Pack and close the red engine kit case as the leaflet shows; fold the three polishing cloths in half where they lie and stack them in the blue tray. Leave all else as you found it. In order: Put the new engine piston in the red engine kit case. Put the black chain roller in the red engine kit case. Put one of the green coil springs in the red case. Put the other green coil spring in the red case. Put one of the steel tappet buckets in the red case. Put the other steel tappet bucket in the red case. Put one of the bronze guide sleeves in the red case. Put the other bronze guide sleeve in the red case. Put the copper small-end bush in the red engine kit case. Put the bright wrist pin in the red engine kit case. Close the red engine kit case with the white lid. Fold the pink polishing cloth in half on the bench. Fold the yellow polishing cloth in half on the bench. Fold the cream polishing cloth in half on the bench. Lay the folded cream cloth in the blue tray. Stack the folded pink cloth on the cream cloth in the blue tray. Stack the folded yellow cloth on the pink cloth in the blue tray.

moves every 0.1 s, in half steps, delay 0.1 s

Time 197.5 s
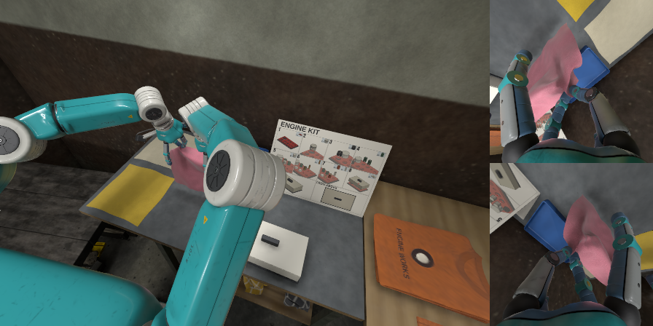C546 R479631384512594532404503528000t500492626i576500622m500504627r420500620e502561302 L448631395512594532407499537000t500505624i575500622m500492626r419500620e380580341

R500496497 L500496497
hold
hold
hold
hold
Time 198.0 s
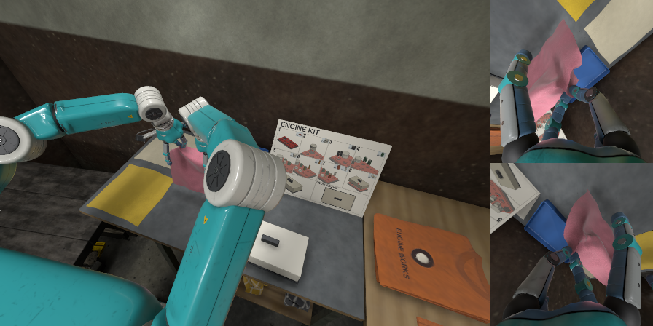C546 R479631383512594532404503528000t500492626i576500622m500504627r419500620e502561302 L448631395512594532407499537000t500505624i575500622m500492626r419500620e380580341

hold
hold
hold
hold
hold
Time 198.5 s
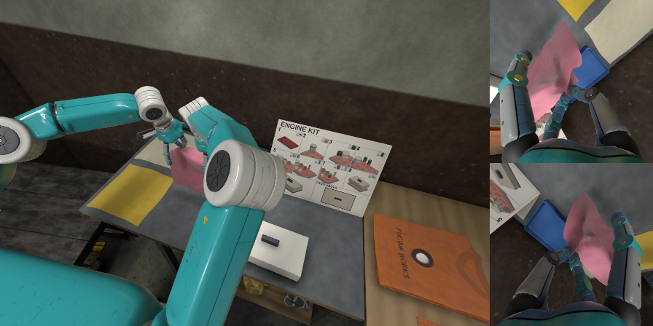C546 R479631384512594532404503528000t500492626i576500622m500504627r419500620e502561302 L448631395512594532407499537000t500505624i575500622m500492626r419500620e380580341

hold
hold
hold
hold
hold
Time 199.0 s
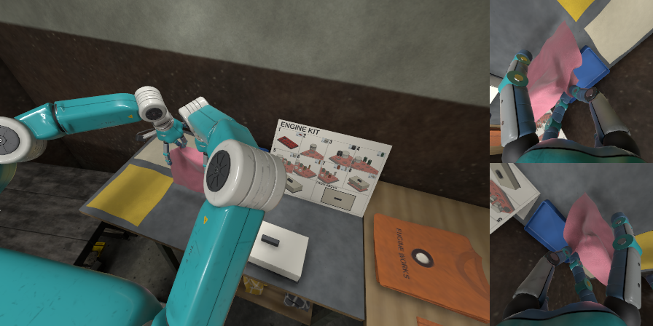C546 R479631384512594532404503528000t500492626i576500622m500504627r419500620e502561302 L448631395512594532407499537000t500505624i575500622m500492626r419500620e380580341

hold
hold
hold
hold
hold
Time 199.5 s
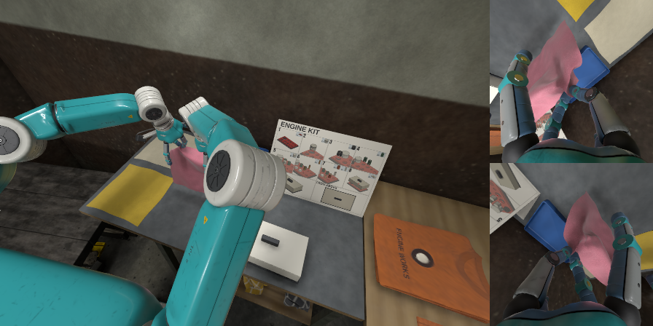C546 R479631384512594532404503528000t500492626i576500622m500504627r419500620e502561302 L448631395512594532407499537000t500505624i575500622m500492626r419500620e380580341

hold
hold
hold
hold
hold
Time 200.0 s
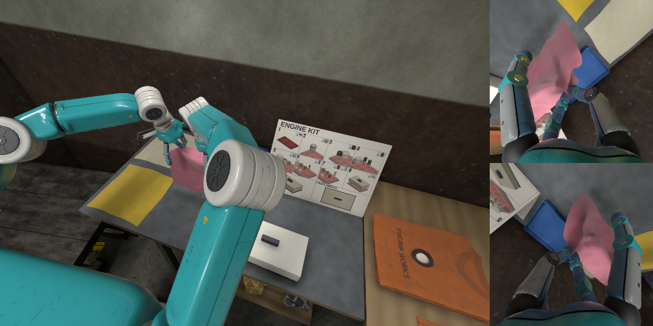C546 R479631384512594532404503528000t500492626i576500622m500504627r419500620e502561302 L448631395512594532407499537000t500505624i575500622m500492626r419500620e380580341

hold
hold
R499500496 L499500496
R497502494 L499502496
R497508491 L496508493
R496514487499500501500 L494514489499500501500
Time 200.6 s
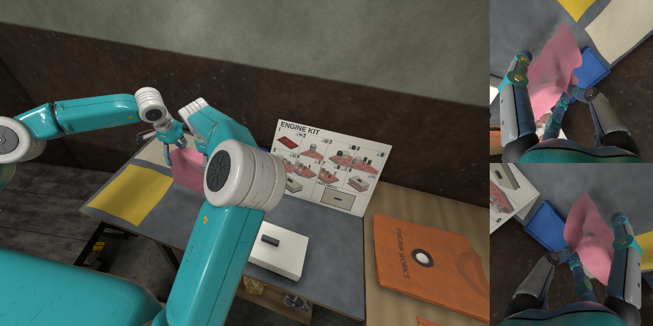C546 R479631383512594532404503528000t500492626i576500622m500504627r419500620e502561302 L448631395512594532407499537000t500505624i575500622m500492626r419500620e379579341

R493522482496500501500 L493520482496500501500
R492526474496500501500 L492526474496500501500
R488530467493500501500 L488530467493500501500
R483530460491500503500 L485530459491500503500
R482534456490500504500 L485534456490500504500
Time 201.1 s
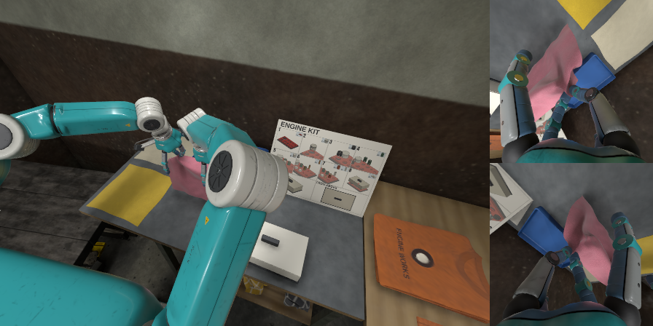C546 R477639377511596527404503528000t500492626i576500622m500504627r419500620e503561301 L445639389511596527407500537000t500505624i575500622m500492626r418500620e375577342

R484538455490500504500 L484538455490500504500
R485540456490500504500 L484540455490500504500
R484540457490500504500 L484540457490500504500
R484542457490500504500 L484542457490500504500
R484542457490500504500 L484542457490500504500
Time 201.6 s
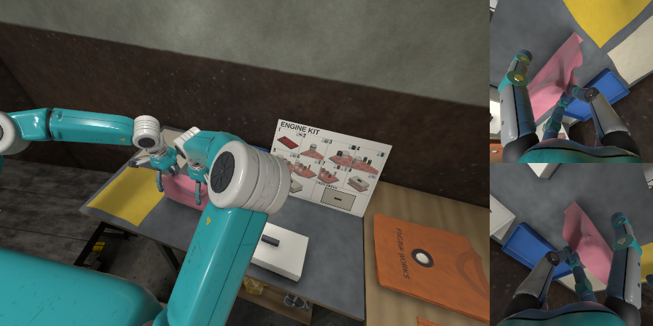C546 R472650365507598519404502528000t500492626i576500622m500504627r419500620e503562302 L441650377507598519407499537000t500505624i575500622m500492626r418500620e372576343

R484542457490500504500 L484542457489500503500
R484540457490500504500 L484542457489500503500
R485538459491500503500 L485540459490500504500
R486536463491500503500 L486536463493502504500
R488532467491500503500 L489530466494500503500
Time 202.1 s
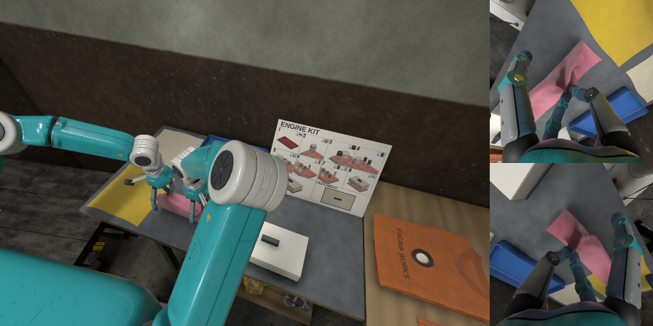C546 R468662354504599510404501528000t500492626i576500622m500504627r419500620e503564304 L437662366503599509407500538000t500505624i575500622m500492626r418500619e371578344

R489526472494500503500 L489526472493500501500
R492518477496500501500 L493518479
R493512484 L495512486496500501500
R497506491499500501500 L496506490
R499502496 L499502493
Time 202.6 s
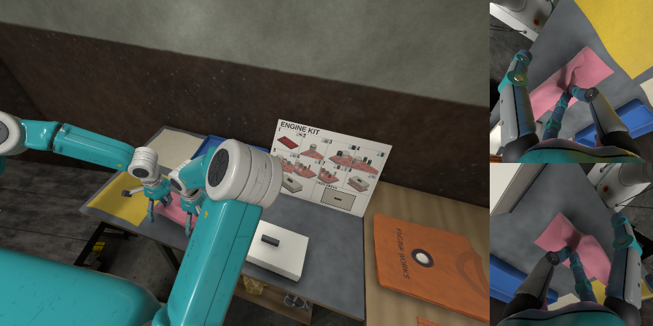C546 R466668348502600505404501528000t500492626i576500622m500504627r418500620e502565306 L434668360502600505407500538000t500505624i575500622m500492626r418500619e371579345

R500500497 L499500496
hold
hold
L501496499
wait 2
R499498499 L499498499
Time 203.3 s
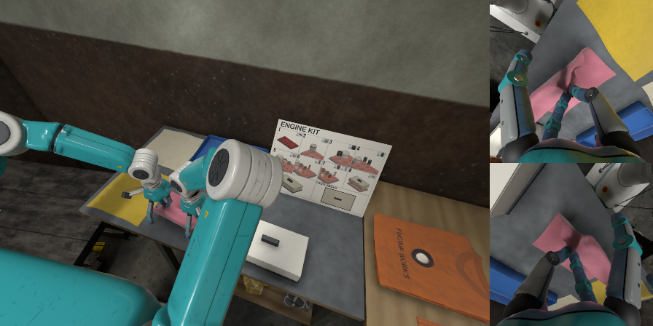C546 R466669347502600505404500528000t500492626i576500622m500504627r418500619e502565306 L434668359502600505407500538000t500505624i575500622m500492626r418500619e371579345

R499502499 L499502496
R499506499 L499506496
R500510497497500500500 L497510494499500501500
R501516501 L497516494
R503522506499500501500 L500522497497500500500
R505524514499500501500 L503524509497500500500
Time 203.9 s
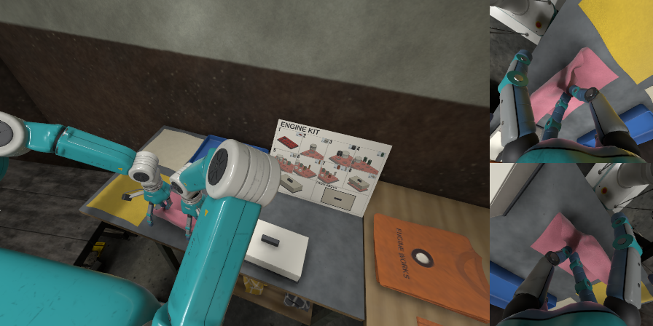C546 R466672348501600504404500528000t500492626i576500622m500504627r418500619e501568309 L434672358501600504407500538000t500505624i575500622m500492626r417500619e372581346

R508520523497500500500 L507522521499500501500
R510518530497500500500 L508518528499500501500
R511516531499500501500 L511518531496500501500
R511516531497500503500 L510516533
R511518531 L510518533
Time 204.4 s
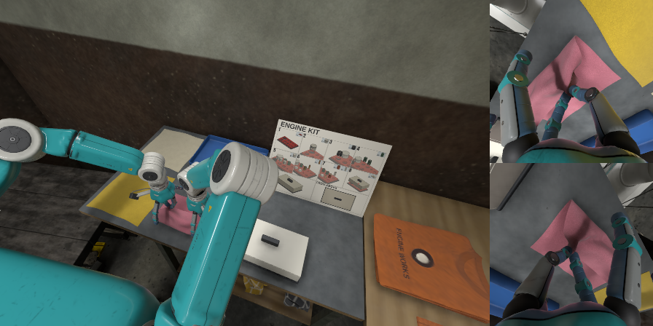C546 R468678355500600501404500528000t500492626i576500622m500504627r418500619e503575314 L436678365500600500407500538000t500505624i575500622m500492626r417500619e375590349

R511520531 L510520530
R511520531 L510520530500500500500
R510522530 L510520530
R510522530 L510522530
R508520528 L508520528
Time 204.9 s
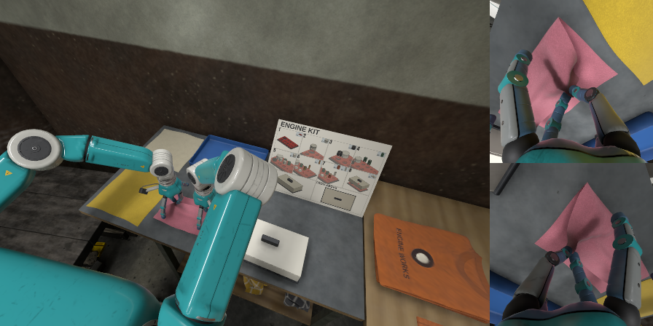C546 R471685364500600500404500528000t500492626i576500622m500504627r417500619e503583319 L439684374500600500407500538000t500505624i575500622m500492626r417500619e378600351

R508518526 L508518526
R508514523 L508514523
R508510520 L508510520
R505506517 L507506516
R503504511 L504502510
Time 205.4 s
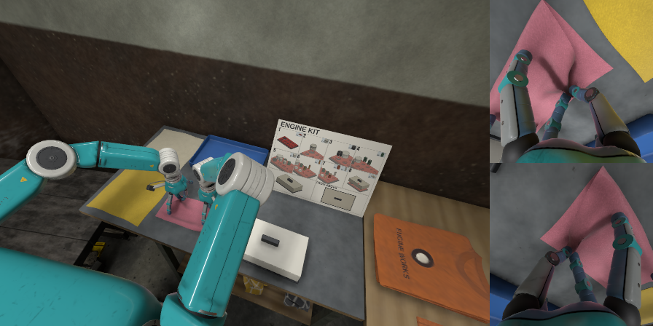C546 R473689371500600500404500528000t500492626i576500622m500504627r417500619e503589322 L441689381500600500407500538000t500505624i575500622m500492626r417500619e382607351

R503500506 L503500506
R501498501
L500498500
hold
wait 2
R501504499t500516490i502500499m500479488r496500498 L499504499t500490494i502500499m500519488r497500498
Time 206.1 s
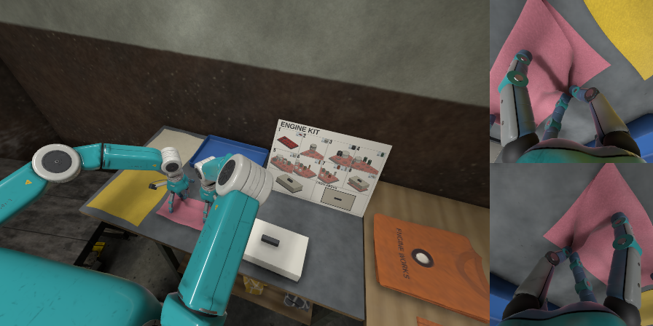C546 R474690372500600500404500528000t500492626i576500622m500504627r417500619e503590323 L442690382500600500407500538000t500505624i575500622m500492626r417500619e382609351

R501512499t500502495i510500495m500495495r493500495 L497510500t500503498i508500496m500504494r496500497
R504512499t500487497i512500493m500514497r489500492 L496512501t500516499i515500492m500487497r492500494
R506506497t500483498i514500491m500519497r492500494 L494506500t500520500i518500489m500481498r487500490
R507502496t500481498i511500492m500527497r494500495 L493502499t500521501i515500490m500479500
R506500494t500490500i510500493m500516499r495500496 L493498501t500512501i508500494m500487501
